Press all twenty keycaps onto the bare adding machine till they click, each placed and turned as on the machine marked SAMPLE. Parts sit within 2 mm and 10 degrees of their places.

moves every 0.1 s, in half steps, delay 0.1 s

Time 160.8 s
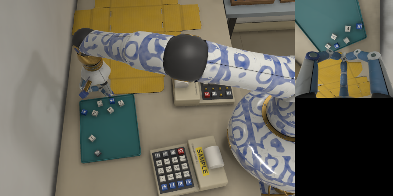C562 R452722382499600501433499575017t500483632i513507632m485509633e512622340

R612464521e548424487
R615470520501504496500t500504498
R615476520500506496500
R616484522499506497500
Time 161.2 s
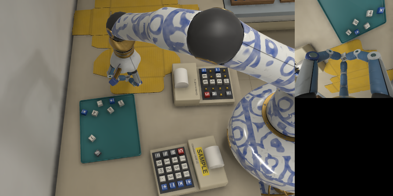C562 R476713387499600501436499577017t500483632i513507632m485508632e523604337

R618488523499506497500
R619494521500506496500
R618500523501506496500e541464516
R616506522501506498500e537470521
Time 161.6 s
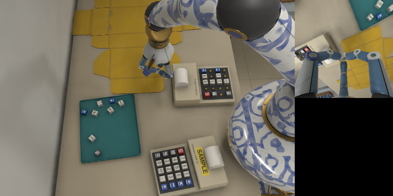C562 R501711391499600500439500580017t500483633i513507632m485508632e535592341

R616514522499506497500e535476531
R616524522499506497500e527484541
R612536521501506498500
R598550518501504496500
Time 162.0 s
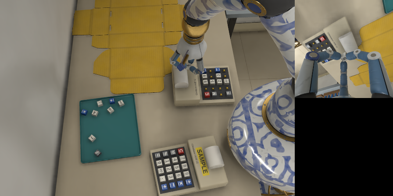C562 R526714396499600499443500582017t500483633i513507632m485508632e543586348

R584562516501504496500
R559566513501506498500
R534560507
R516542502500502500500
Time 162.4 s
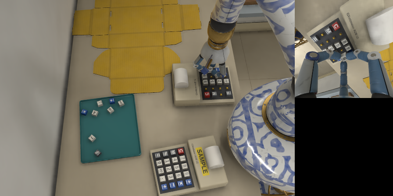C562 R544726399500600500446500584017t500483632i513507632m485508632e543589365

R506524500500502500500
R501512498
hold
hold
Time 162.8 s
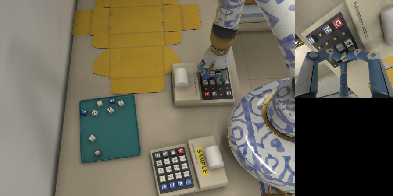C562 R546733399500600500447501585017t500483632i513507632m485508632e543593373

hold
R499500502
R499504504500502500500
R499508504
R499508502
